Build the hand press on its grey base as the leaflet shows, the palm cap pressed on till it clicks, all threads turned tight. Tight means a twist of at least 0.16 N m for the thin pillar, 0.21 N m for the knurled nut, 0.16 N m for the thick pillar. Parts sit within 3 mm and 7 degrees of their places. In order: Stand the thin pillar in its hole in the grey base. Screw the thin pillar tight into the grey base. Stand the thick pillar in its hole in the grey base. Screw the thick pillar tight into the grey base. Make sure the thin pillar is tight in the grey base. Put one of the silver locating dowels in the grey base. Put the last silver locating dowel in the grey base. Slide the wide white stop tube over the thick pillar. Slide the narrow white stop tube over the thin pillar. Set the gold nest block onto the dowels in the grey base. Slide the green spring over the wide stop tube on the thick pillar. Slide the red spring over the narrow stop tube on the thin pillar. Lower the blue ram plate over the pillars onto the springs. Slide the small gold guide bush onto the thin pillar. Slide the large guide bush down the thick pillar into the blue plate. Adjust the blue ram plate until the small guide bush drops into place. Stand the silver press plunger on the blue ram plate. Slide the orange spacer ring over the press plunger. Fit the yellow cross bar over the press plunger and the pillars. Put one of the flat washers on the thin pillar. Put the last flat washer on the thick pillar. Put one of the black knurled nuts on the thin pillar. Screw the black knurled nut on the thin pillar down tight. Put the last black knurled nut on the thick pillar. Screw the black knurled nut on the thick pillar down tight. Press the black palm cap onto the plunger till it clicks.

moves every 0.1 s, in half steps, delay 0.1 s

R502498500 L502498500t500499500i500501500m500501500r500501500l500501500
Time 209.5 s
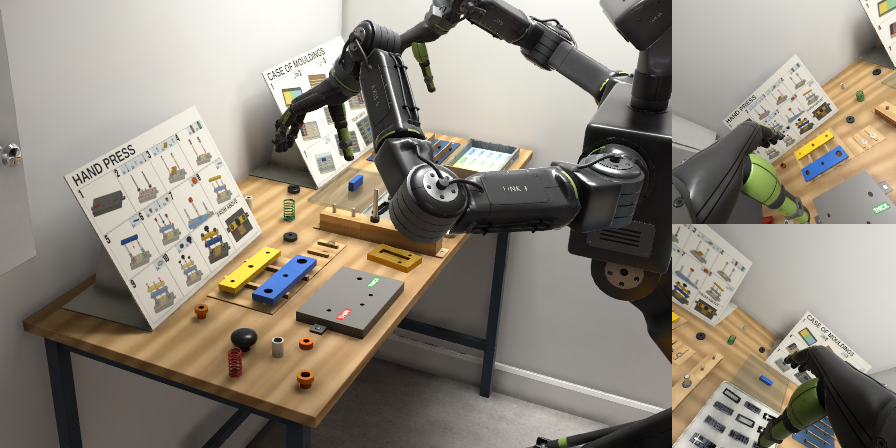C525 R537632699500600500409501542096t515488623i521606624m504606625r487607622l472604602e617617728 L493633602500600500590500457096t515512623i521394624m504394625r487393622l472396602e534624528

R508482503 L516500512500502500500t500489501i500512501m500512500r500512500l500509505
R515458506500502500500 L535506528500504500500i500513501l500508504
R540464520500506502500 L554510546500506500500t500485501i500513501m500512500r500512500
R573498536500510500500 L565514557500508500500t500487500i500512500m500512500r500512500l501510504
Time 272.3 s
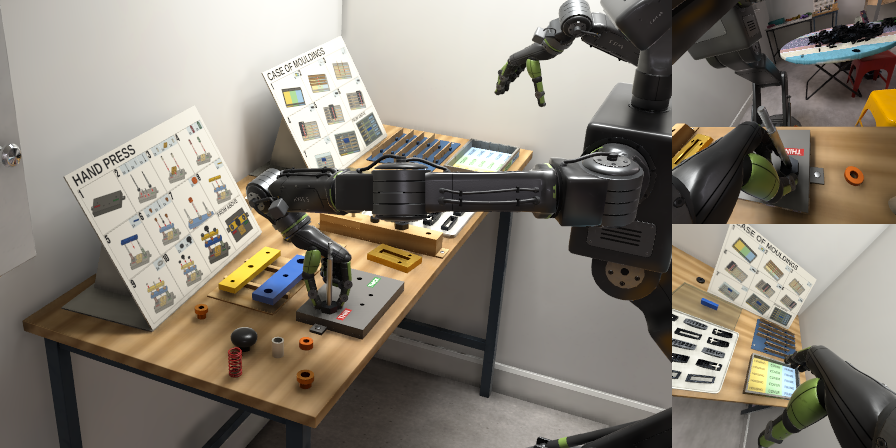C525 R606649736500600500430500572096t515488623i521606624m504606625r487607622l472604602e695630727 L501699584495592462401501517012t516472624i515435625m507455563r490457556l478459551e527632560

L509498495498610502500e502468482
L509498493500606502500e503462473
L506498495500570500500
L502498498500528500500
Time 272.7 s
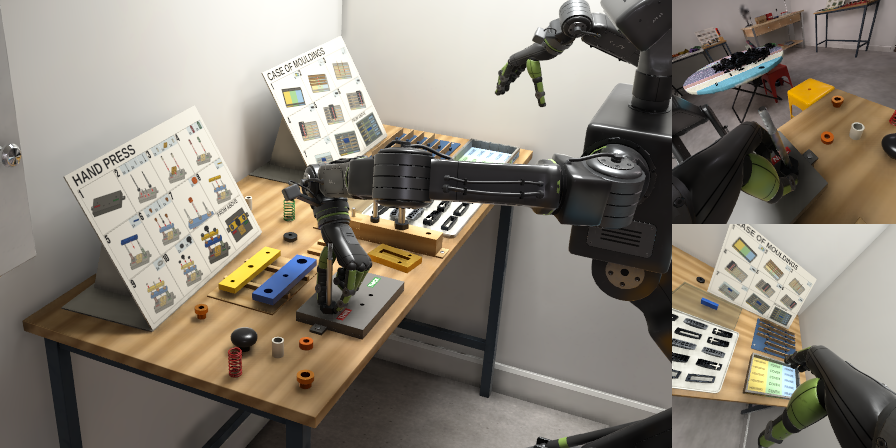C525 R606649736500600500430500572096t515488623i521606624m504606625r487607622l472604602e695630727 L501699583472592475435501576012t516472624i515435625m507456563r490457556l478459551e527625555

hold
hold
L502490498498488504500t499483495i503518494
L500482500499472506500t499493498i501507498
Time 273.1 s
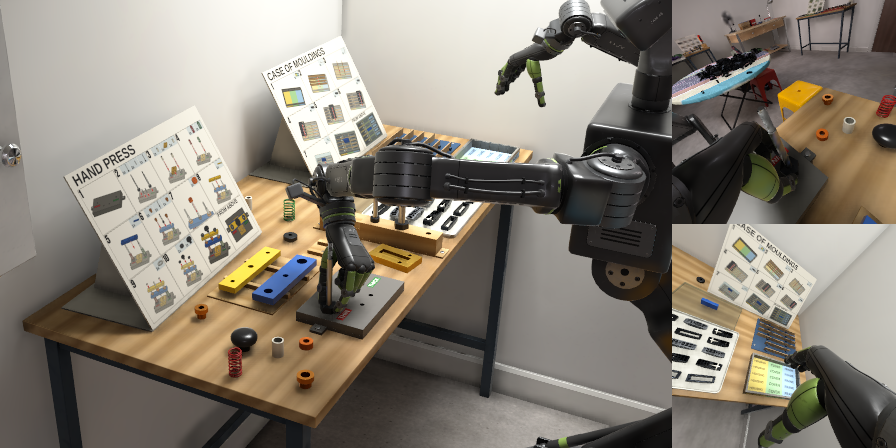C525 R606649736500600500430500572096t515488623i521606624m504606625r487607622l472604602e695630727 L501699583471592474434501575012t515472624i515435625m507456563r490457556l478459551e527625555

L498478502500440504500t501501500i500499500e500496516
L494476503502408502500t503503500i500497500e499500524
L492488503502394500500t502506500i500494500e498518520
L492500499502392500500t500508500i500492500m500499503r500502504l500501502e496532504
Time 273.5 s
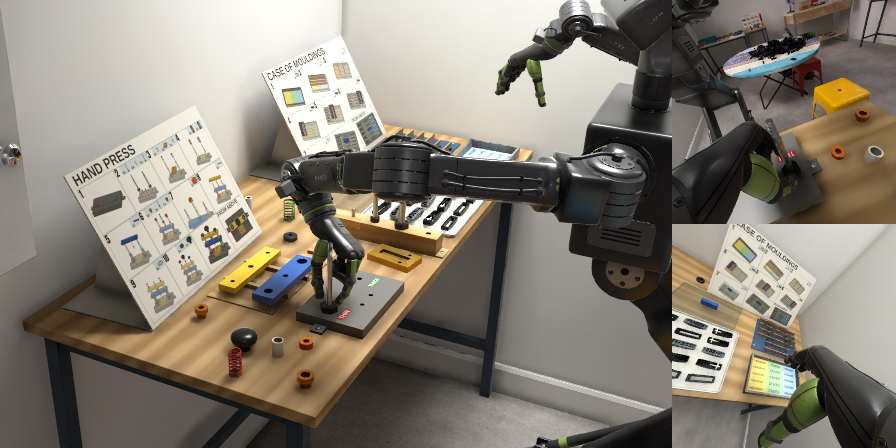C525 R607649737500600500430500572096t515488623i521606624m504606625r487607622l472604602e695630727 L501695584490592462403500525015t516475624i515433625m507456563r490457556l478459551e527627559

L490500497502394500500t499505500i500494500m499501506r500501504l500502505e500532484
L489498493502392500500m499500506r500502507l500501504e502524462
L491500491502392500500m499500506
L493500489502392502500m500500505r500500503l501500502
